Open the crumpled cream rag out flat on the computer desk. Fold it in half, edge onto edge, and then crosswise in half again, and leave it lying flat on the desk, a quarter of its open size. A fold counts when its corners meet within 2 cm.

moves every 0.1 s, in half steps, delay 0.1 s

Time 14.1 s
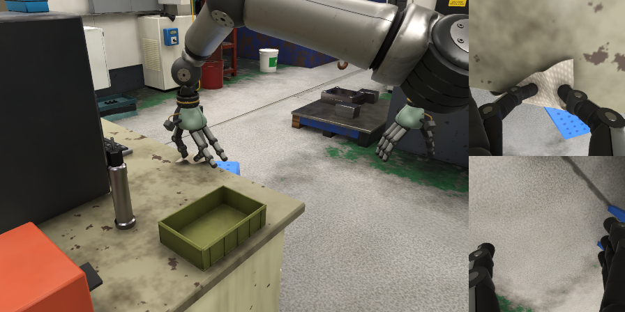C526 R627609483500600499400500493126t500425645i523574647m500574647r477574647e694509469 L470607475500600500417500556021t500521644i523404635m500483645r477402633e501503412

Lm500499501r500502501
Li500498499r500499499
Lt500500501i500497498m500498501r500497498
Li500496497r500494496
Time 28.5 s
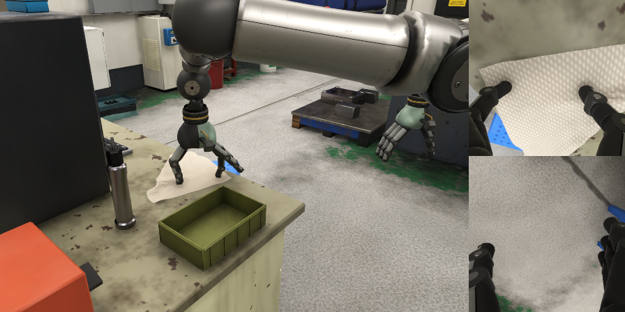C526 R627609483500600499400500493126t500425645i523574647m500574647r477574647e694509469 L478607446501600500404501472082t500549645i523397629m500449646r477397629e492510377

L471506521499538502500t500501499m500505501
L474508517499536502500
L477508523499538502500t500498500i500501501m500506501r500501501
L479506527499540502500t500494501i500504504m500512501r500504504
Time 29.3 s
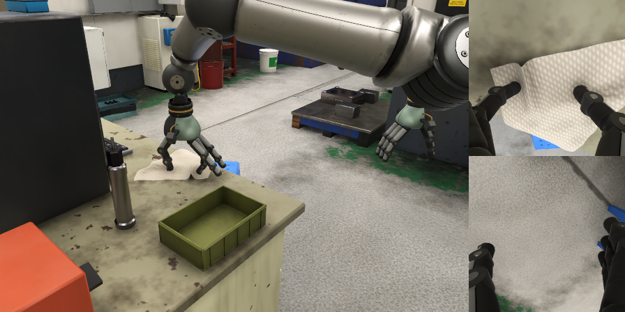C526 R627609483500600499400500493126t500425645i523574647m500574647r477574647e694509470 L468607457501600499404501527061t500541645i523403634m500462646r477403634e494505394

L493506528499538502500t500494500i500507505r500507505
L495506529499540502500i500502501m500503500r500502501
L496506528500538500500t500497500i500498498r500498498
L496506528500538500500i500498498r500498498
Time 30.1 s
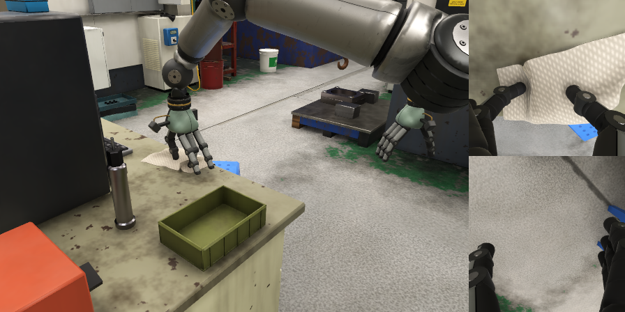C526 R627609483500600499400500493126t500425645i523574647m500574647r477574647e694509469 L465607470500600498433501574048t500533644i523406636m500467646r477406636e501500411

L505506529503540500500i500496497m500501501r500496497
L508506529503540500500i500498498r500498498
L506506528502538501500i500498498r500498498
L509506525502538501500
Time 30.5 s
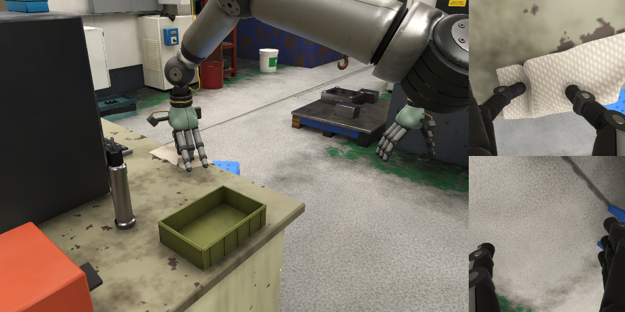C526 R627609483500600499400500493126t500425645i523574647m500574647r477574647e694509469 L466607476500600500457500590048t500532645i523404635m500467646r477404635e505499417

L513506525504538501500
L514506524504538501500
L517504521504536501500i500496496
L518504519507534501500
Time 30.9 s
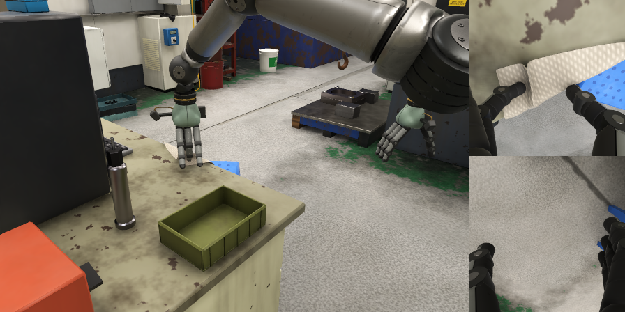C526 R627609483500600499400500493126t500425645i523574647m500574647r477574647e694509469 L468607482499600501483499599049t500533645i523403634m500467646r477403634e508499422

L515504514507526501500t500505500m500497501r500496496
L511506509504520501500t500508500m500493501
Lt500511500m500488501
L503506500503504500500t500512500m500484501
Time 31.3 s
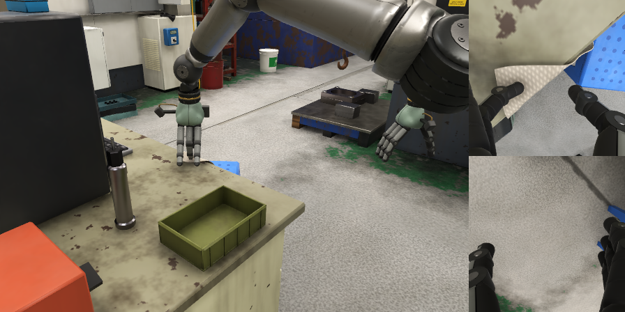C526 R627609483500600499400500493126t500425645i523574647m500574647r477574647e694509469 L470606485499600504500496600056t500537645i523403634m500463646r477403634e509497423

L502506497t500511500m500482501
Lm500482501r500496497
Lm500485500
Lm500489500
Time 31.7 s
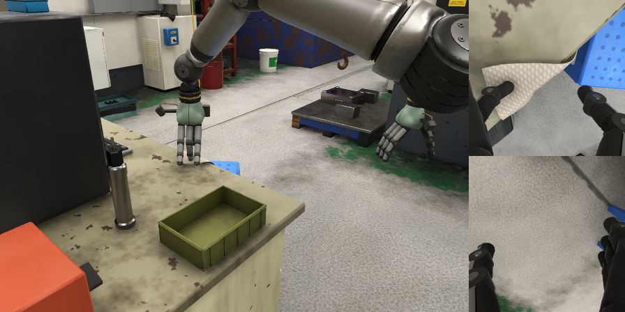C526 R627609483500600499400500493126t500425645i523574647m500574647r477574647e694509469 L470606485499600504501496600081t500548645i523403634m500450646r477402633e509497423

Lr500496496
Lm500496501
Lm500499501r500496497
Lm500501501r500497498
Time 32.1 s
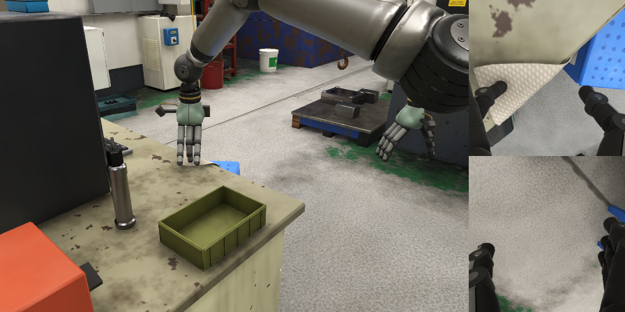C526 R627609483500600499400500493126t500425645i523574647m500574647r477574647e694509469 L470606485499600504501496600088t500549645i523403634m500444646r477401632e509497423

Lm500503501r500496497
Lm500504502r500499499
Lm500505502
Lm500507502
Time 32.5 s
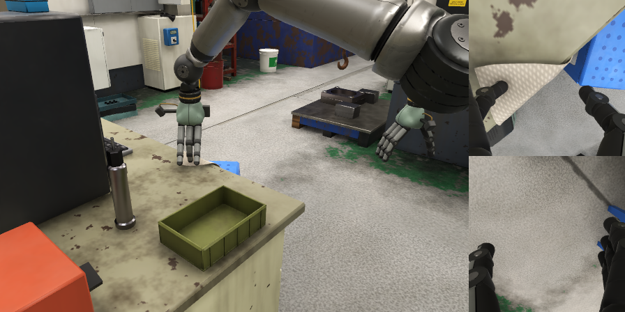C526 R627609483500600499400500493126t500425645i523574647m500574647r477574647e694509469 L470606485499600503501497600087t500549645i523403634m500445646r477398629e509497423

Lm500508501
Lm500509501
Lm500509501
Lm500510501
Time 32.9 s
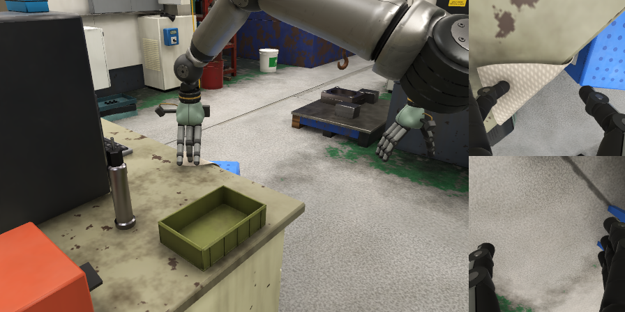C526 R627609483500600499400500493126t500425645i523574647m500574647r477574647e694509469 L470606485499600503501497600085t500549645i523403634m500447646r477398629e509497423

Lm500510502
Lm500510502
Lm500510502
hold
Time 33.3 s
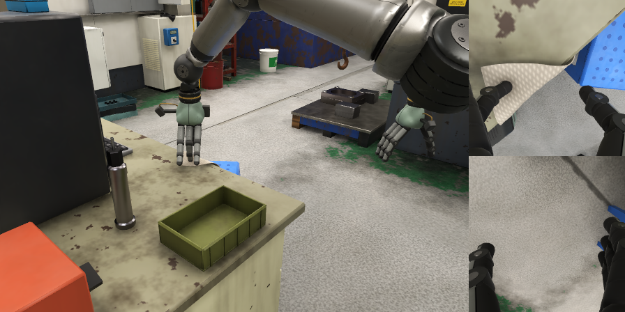C526 R627609483500600499400500493126t500425645i523574647m500574647r477574647e694509469 L470606485499600503501497600082t500550645i523403634m500450647r477398629e509497423

Lm500509501
hold
hold
hold
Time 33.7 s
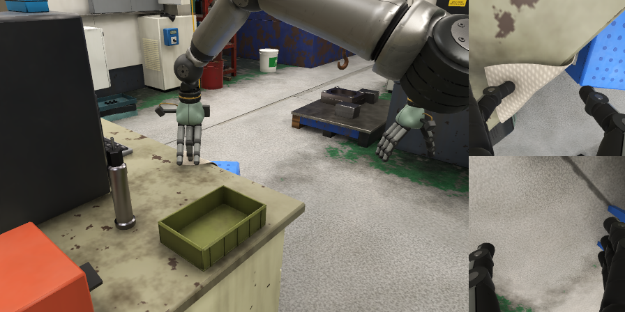C526 R627609483500600499400500493126t500425645i523574647m500574647r477574647e694509469 L470606485499600503501497600079t500550645i523403634m500453647r477398629e509497423

Lm500506501
Lm500505501
hold
hold
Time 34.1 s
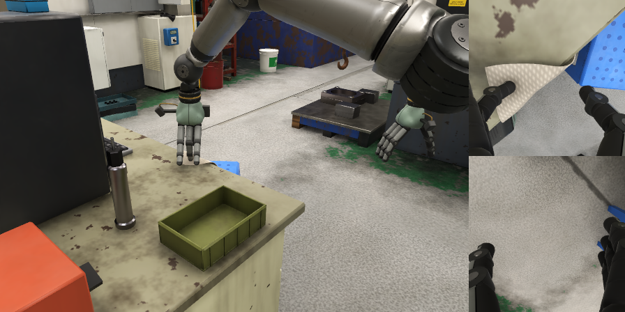C526 R627609483500600499400500493126t500425645i523574647m500574647r477574647e694509469 L470606485499600503501497600078t500550645i523403634m500454646r477398629e509497423

Lm500504501
hold
Lm500503501
hold
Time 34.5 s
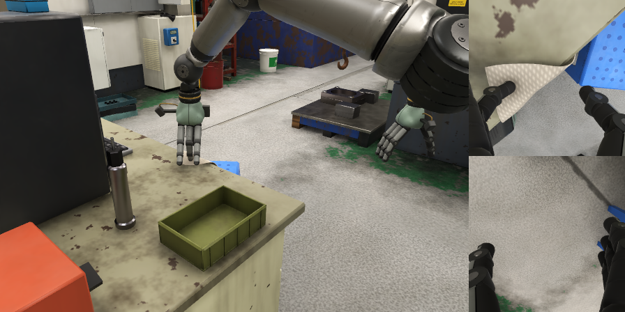C526 R627609483500600499400500493126t500425645i523574647m500574647r477574647e694509469 L470606485499600503501497600078t500550645i523403634m500454646r477398629e509497423

hold
Lm500502501
hold
L501508496
L496504482508500499500m500502501
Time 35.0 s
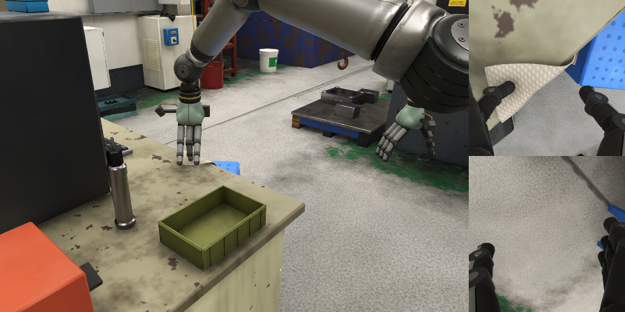C526 R627609483500600499400500493126t500425645i523574647m500574647r477574647e694509469 L470606485499600503501497600079t500550645i523403634m500453646r477398629e509497423

L490504464511500499500m500501501
L484504452511500499500i500496496
L481506447508500499500m500495501
L479508443m500492501
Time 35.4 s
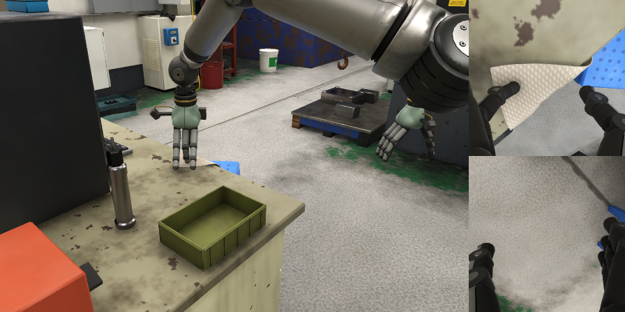C526 R627609483500600499400500493126t500425645i523574647m500574647r477574647e694509469 L468606478500600509501491600073t500550645i523403634m500460646r477398629e505495415

L480510438m500490501
L481510434m500488501
L482510432m500487501
L485510432m500486501
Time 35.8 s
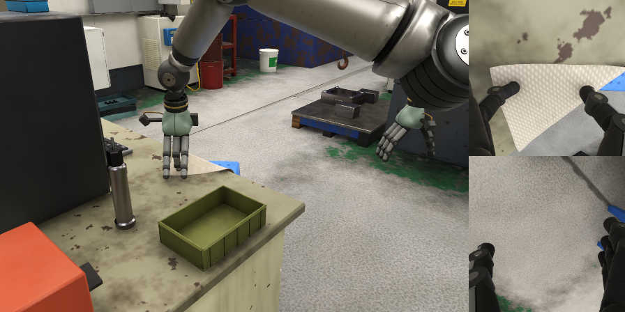C526 R627609483500600499400500493126t500425645i523574647m500574647r477574647e694509469 L463606467500600510501490600074t500550645i523404634m500458646r477398629e501494404

L487510432m500486501
L492512433m500487501
L496512431m500488500
L499512430m500489500
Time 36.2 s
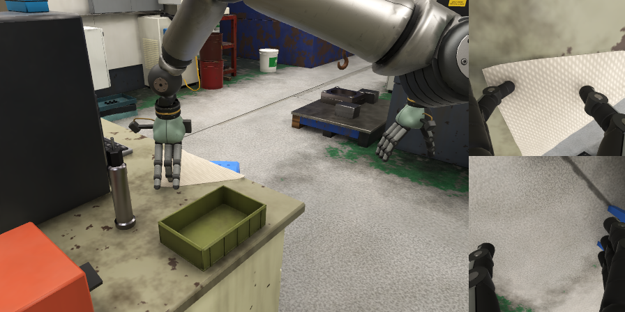C526 R627609483500600499400500493126t500425645i523574647m500574647r477574647e694509469 L461606454500600510501490600080t500550645i523404634m500452647r477398629e498492393

L501512434
L508512438
L511512440501500498500m500494501
L516510441m500495501
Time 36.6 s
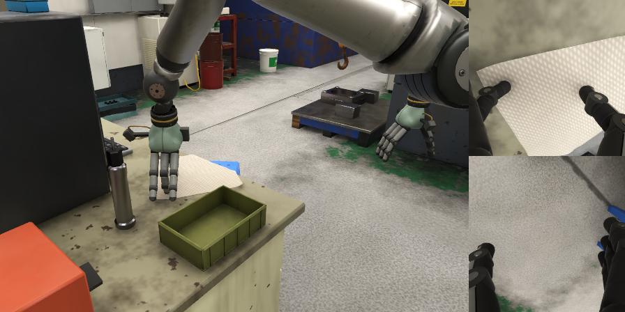C526 R627609483500600499400500493126t500425645i523574647m500574647r477574647e694509469 L461606441499600509501491600084t500549645i523404634m500448646r477398629e498489384

L517510442m500496501
L515510448m500498501
L515510455
L511510470m500499501
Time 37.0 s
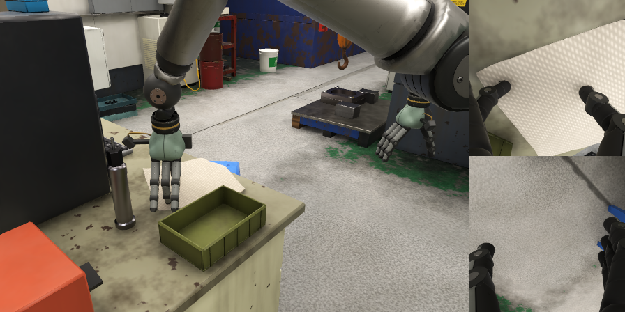C526 R627609483500600499400500493126t500425645i523574647m500574647r477574647e694509470 L464606431499600509501491600083t500549645i523404634m500448647r477398629e500485377

L507510485m500499501
hold
Lm500498500
L504510495501500498500
L504510495498500499500m500498500
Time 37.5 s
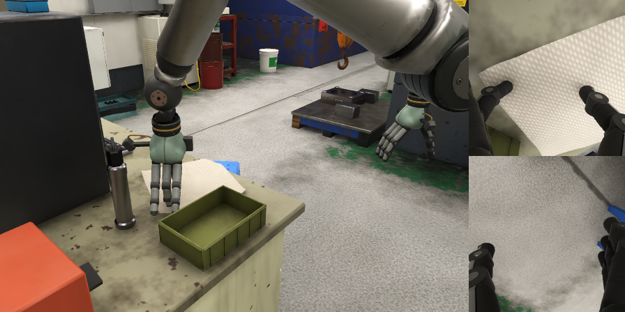C526 R627609483500600499400500493126t500425645i523574647m500574647r477574647e694509470 L464606428500600508501492600081t500550645i523404634m500451647r477398629e501483375

L505510497494500498500m500498501
L505510497491500498500
L504508495491500498500m500498501
L502506497496496499500
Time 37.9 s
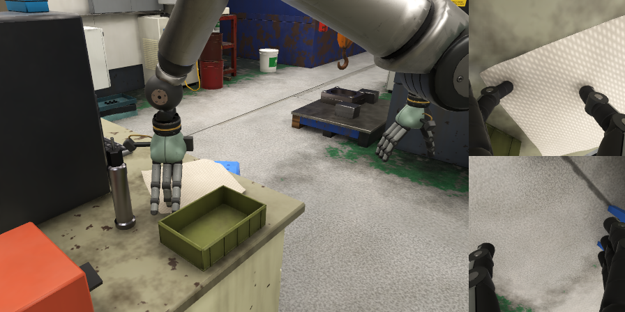C526 R627609483500600499400500493126t500425645i523574647m500574647r477574647e694509469 L465606428500600503501497600081t500550645i523404634m500451646r477398629e500484379

L500506497498490499500m500499501
L498506499500480500500
L497506500501474498500
L498506503501472498500
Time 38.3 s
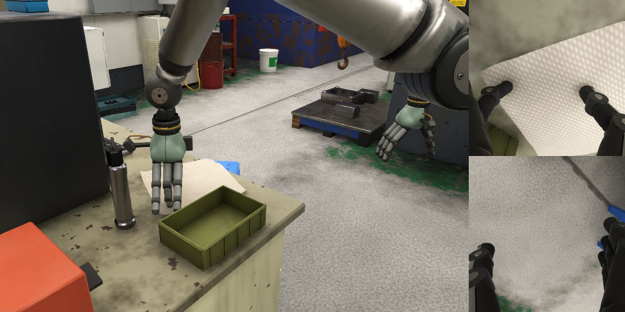C526 R627609483500600499400500493126t500425645i523574647m500574647r477574647e694509469 L464607428500600499493501600082t500550645i523404634m500450647r477398629e500485381

L496506505501470498500m500502500
L495506503503470500500
L496506502503472500500m500504500
L497506500500478500500
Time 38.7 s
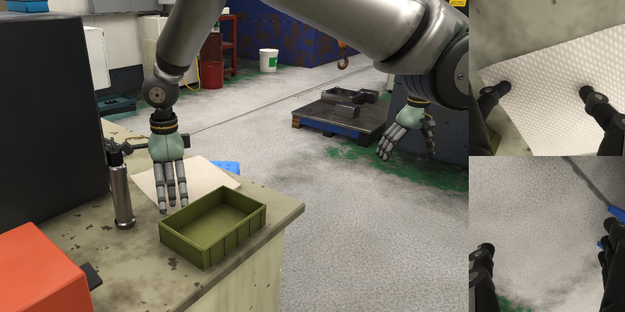C526 R627609483500600499400500493126t500425645i523574647m500574647r477574647e694509469 L463607429501600499472501596083t500549645i523404634m500449647r477398629e499488380

L499506502500486500500m500505500
hold
hold
L502506497500498500500m500504501
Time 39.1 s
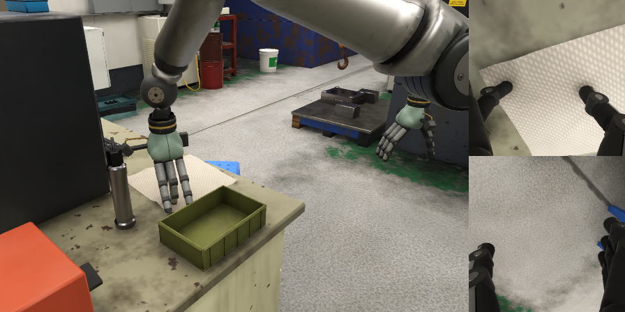C526 R627609483500600499400500493126t500425645i523574647m500574647r477574647e694509469 L462607430501600499462501592081t500549645i523404634m500451646r477398629e498489380

Lm500504501
hold
L501496498m500504501
L498484499502498501500
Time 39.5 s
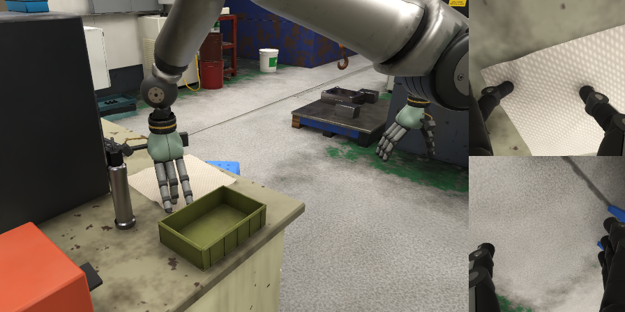C526 R627609483500600499400500493126t500425645i523574647m500574647r477574647e694509470 L462607430501600499461501592080t500550645i523404634m500452646r477398629e498489380

L497470500502494501500t500499500i500494495m500503500
L497468500502484501500t500496500m500504500
L496476502502476501500t500492500m500506500
L494486501500470500500t500489500m500509500
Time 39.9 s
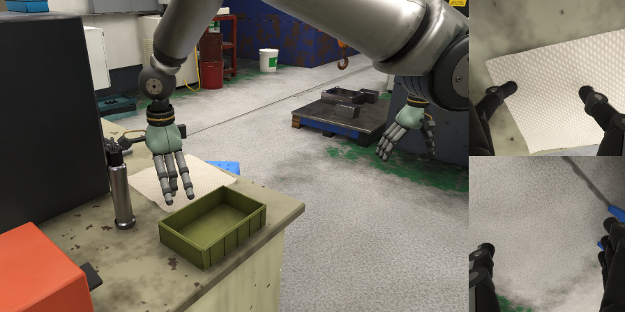C526 R627609483500600499400500493126t500425645i523574647m500574647r477574647e694509470 L461602430500600500454500589074t500548645i523399631m500457647r477398629e499487379

L490488503500466500500t500490500m500510500
L490488503500464500500t500491500m500511500
L490486503503464500500t500490500m500512500
L492486501500464500500t500489500m500506500
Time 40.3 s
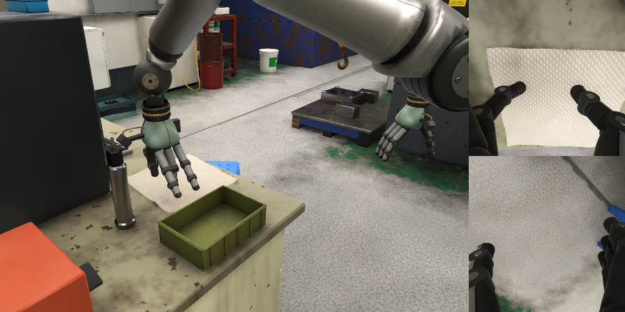C526 R627609483500600499400500493126t500425645i523574647m500574647r477574647e694509470 L459600431501600500433500574052t500537645i523398630m500468647r477398629e498488378

L492488501500464500500t500490500m500506500
L492492501500464500500t500491498i500501501m500514496r500502501
L492492501502464501500t500499500i500500499m500502500r500500499
L492492501502464501500t500498500m500499500r500499499
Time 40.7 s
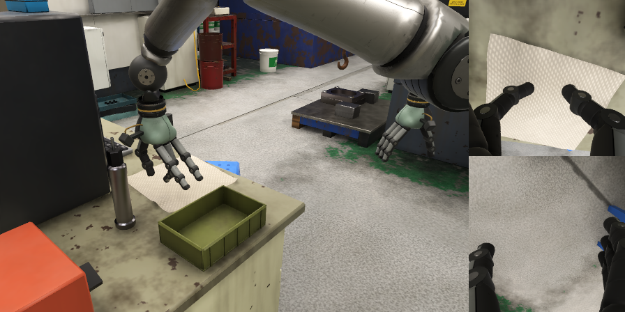C526 R627609483500600499400500493126t500425645i523574647m500574647r477574647e694509470 L457598432501600500415501553029t500527644i523398630m500480645r477399630e497490377

L494492498500464500500
L496494499500464500500
L496496499500466500500i500498498
L496496499500464500500
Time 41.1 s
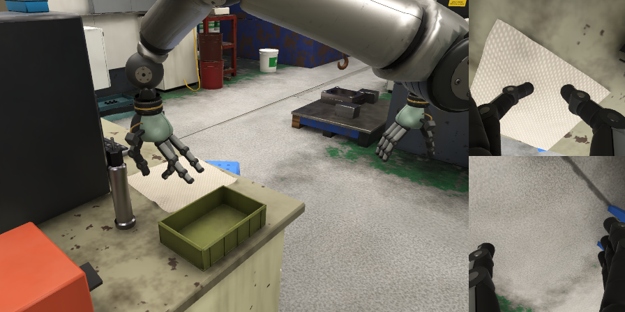C526 R627609483500600499400500493126t500425645i523574647m500574647r477574647e694509470 L455597432500600501404500528032t500526645i523402633m500476646r477397629e497493376

L495496496500464500500i500498498
L495498496500464500500
L497500495500466500500i500498498
L498500496500466500500
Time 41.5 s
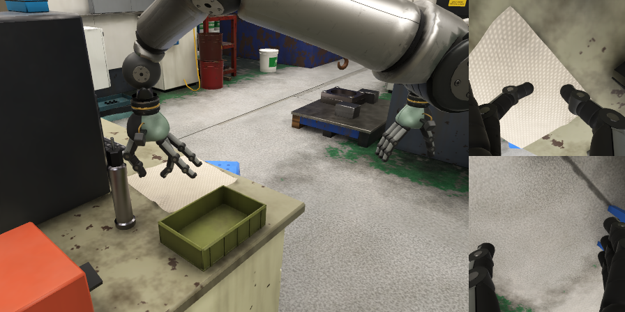C526 R627609483500600499400500493126t500425645i523574647m500574647r477574647e694509470 L453597432501600501400501502032t500526645i523404634m500476646r477397629e496495376

L498498496500464500500
L498498496500464500500
L497500495500464500500i500495496
L497502495500464500500
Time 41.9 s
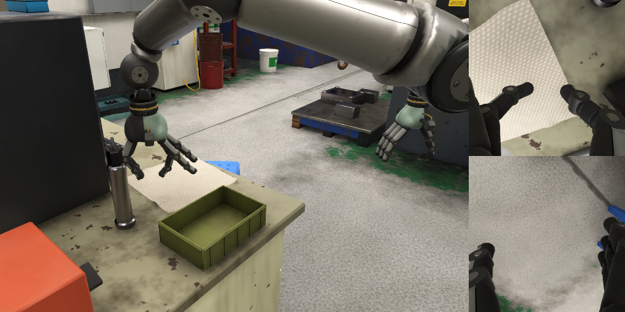C526 R627609483500600499400500493126t500425645i523574647m500574647r477574647e694509469 L452597432501600500403501475032t500526645i523405635m500476646r477397629e495498375

L497504495500464500500
L497506495500464500500i500496496
L495510493500464500500i500497497
L496512492503464500500i500497497
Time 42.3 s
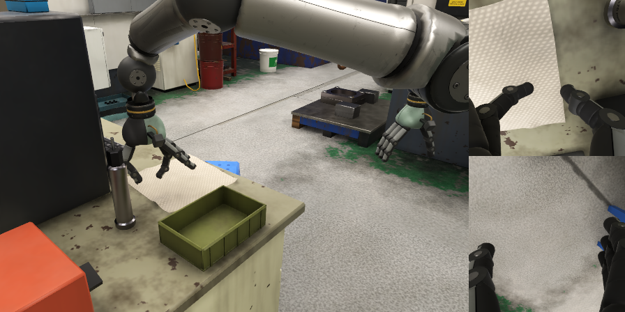C526 R627609483500600499400500493126t500425645i523574647m500574647r477574647e694509470 L451599431501600500414501450032t500526645i523401632m500476646r477397629e494501375

L496514492503466500500
L498514493500474500500
L499518494500482500500
L501524496500490500500
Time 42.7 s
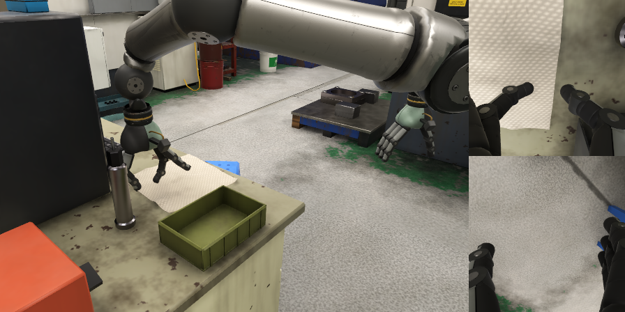C526 R627609483500600499400500493126t500425645i523574647m500574647r477574647e694509470 L450602430501600501427502432032t500526645i523401632m500476646r477397629e493504374

L501526496
L502518497
hold
hold
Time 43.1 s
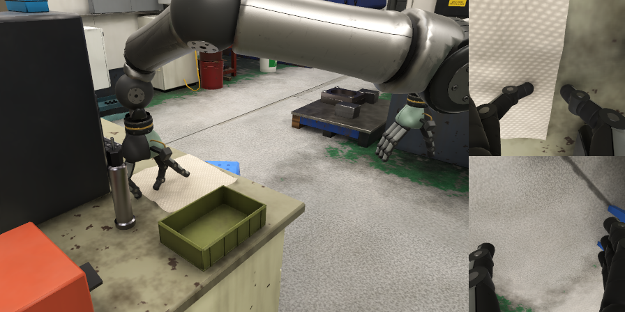C526 R627609483500600499400500493126t500425645i523574647m500574647r477574647e694509470 L450607430501600501429502430032t500526645i523401632m500476646r477397629e492507374

hold
L502502497m500500501
hold
L502504497
Lt500500501m500499501
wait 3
Lt500498500m500501500
L504504498t500495500m500505500
hold
Lt500494500m500505500
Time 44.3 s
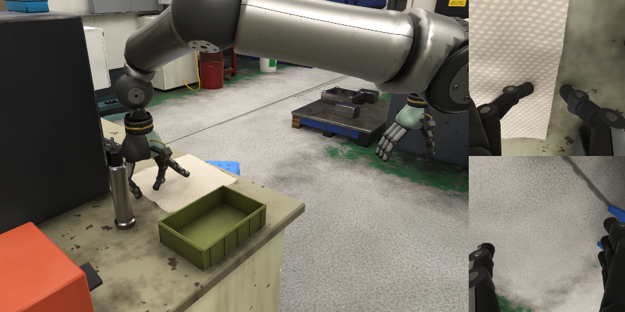C526 R627609483500600499400500493126t500425645i523574647m500574647r477574647e694509470 L450607430501600501429501430030t500524645i523401632m500477647r477397629e492507374

L504502498t500494500m500505500
Lt500494500m500505500
Lt500494500m500505500
Lt500494500m500505500
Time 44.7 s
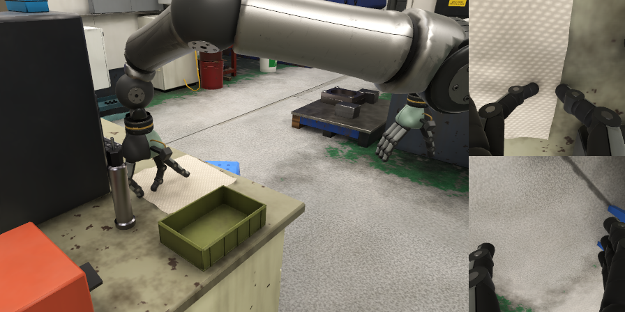C526 R627609483500600499400500493126t500425645i523574647m500574647r477574647e694509470 L450607430501600501429501430018t500519645i523401632m500483646r477397629e492507374

Lt500494500m500505500
Lt500497500m500502500
Lt500490496i500498498m500514494r500503502
L504504498t500481491i500501501m500527486r500506505
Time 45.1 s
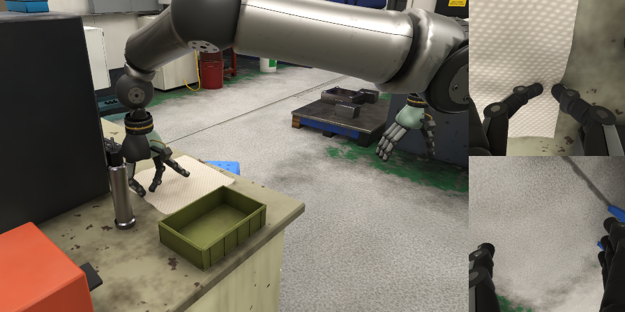C526 R627609483500600499400500493126t500425645i523574647m500574647r477574647e694509469 L450607430501600501429501430009t500514645i523401632m500488647r477397629e492507374

Lt500479489i500505504m500529483r500506505
Lt500485493i500506505m500520489r500506505
L502498497t500487494i500506505m500518491r500506505
Li500506504r500507505
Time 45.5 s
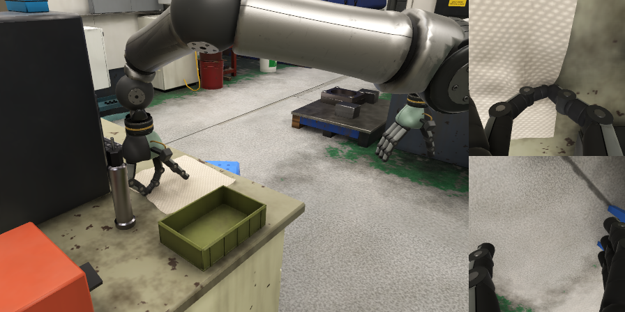C526 R627609483500600499400500493126t500425645i523574647m500574647r477574647e694509470 L450607430501600501429501430000t500508643i523405636m500497643r477404634e492507374

Lt500486494m500518490r500507504
Lm500519490r500507504
Lm500519489r500507504
Lt500503502i500481486m500494503r500488492
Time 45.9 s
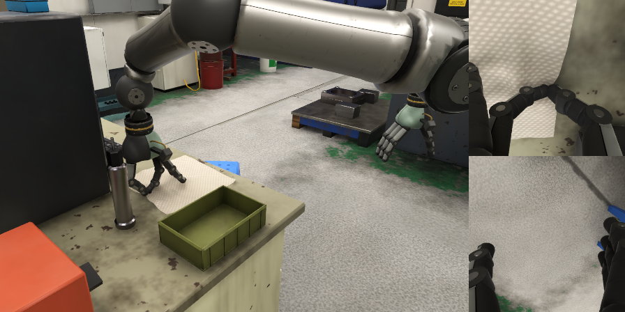C526 R627609483500600499400500493126t500425645i523574647m500574647r477574647e694509469 L450607430501600501429501430000t500508643i523414642m500496644r477412640e492507374

hold
L503496500r500487491
L503488500499500502500i500494494r500493494
L504482501m500498501
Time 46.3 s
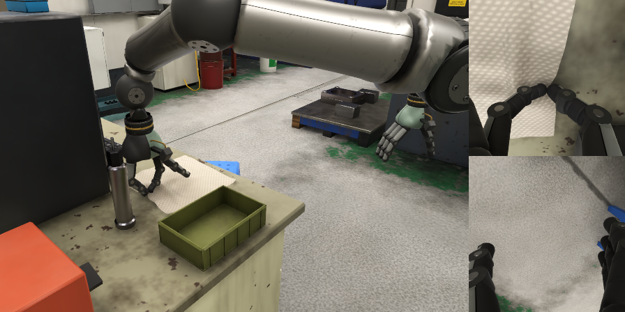C526 R627609483500600499400500493126t500425645i523574647m500574647r477574647e694509470 L450607430501600501429502430000t500510645i523399631m500492646r477401632e492507374

L507476501499500502500i500498498
L507478501499500502500
hold
hold
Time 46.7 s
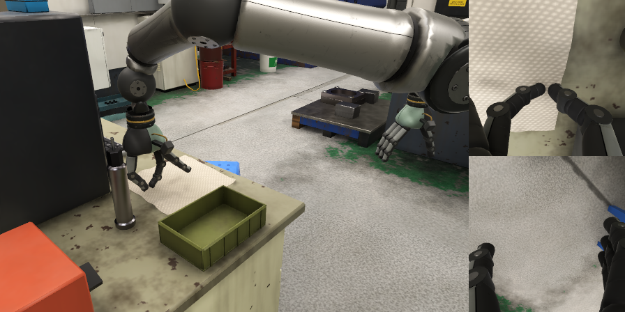C526 R627609483500600499400500493126t500425645i523574647m500574647r477574647e694509470 L450603430500600500429500430003t500511645i523400631m500490647r477399631e493505374

L501498498
hold
Lt500502500m500498500
Lt500506500m500495500
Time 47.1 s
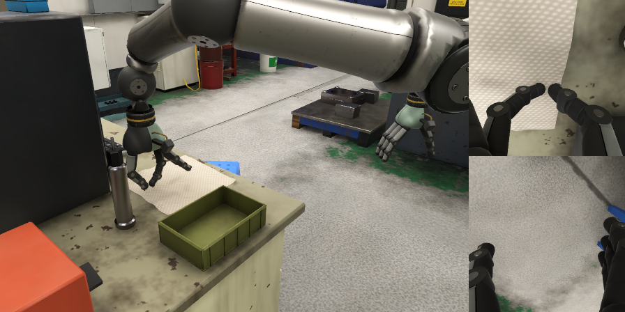C526 R627609483500600499400500493126t500425645i523574647m500574647r477574647e694509469 L450603430500600500429500430003t500511645i523399631m500490647r477399631e493505374

L501498496t500509500m500491500
L499498494t500511500m500489500
L499498494t500512500m500488500
L501498493t500510500m500491500
